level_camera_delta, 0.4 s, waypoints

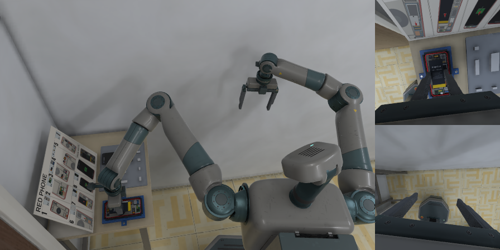R 371 936 932, 0 100 0, 100 0 -2, 128. L -257 1177 510, -1 100 0, -17 0 99, 42. Base. Camera 1225, 3 76 65, 100 -4 0

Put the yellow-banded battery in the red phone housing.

R500500500 L502508493500501500495 B500500500
